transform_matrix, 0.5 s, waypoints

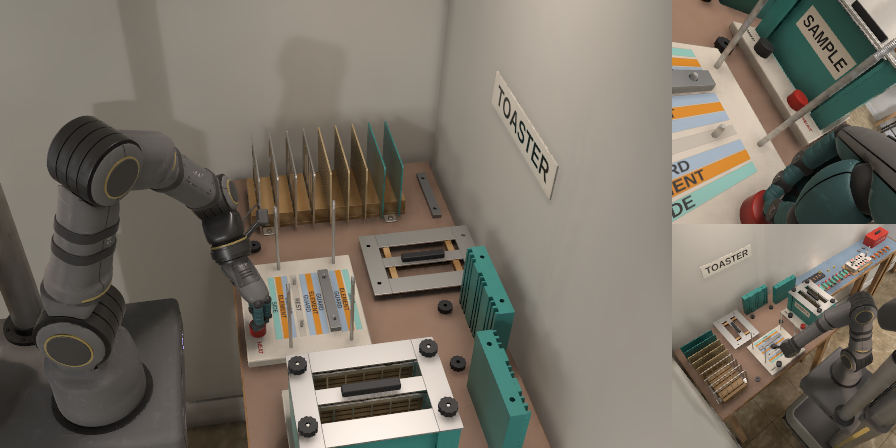R 303 101 48, 1 0 -100, 34 -94 1, 0, tips 12 37 102, 17 43 103, 3 44 103. Base. Camera 275 -780 1009, 13 75 -65, 99 -17 0
matrix: 0.941 0.340 0.007 0.303 0.340 -0.941 -0.004 0.101 0.005 0.006 -1.000 0.048; gripper: 0.000; thumb: 0.012 0.037 0.102; index: 0.017 0.043 0.103; middle: 0.003 0.044 0.103
base: 0.000 0.000 0.000

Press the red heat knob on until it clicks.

matrix: 0.940 0.341 -0.007 0.303 0.341 -0.940 -0.001 0.102 -0.007 -0.001 -1.000 0.076; gripper: 0.026; thumb: 0.012 0.017 0.104; index: 0.018 0.061 0.106; middle: 0.003 0.062 0.106
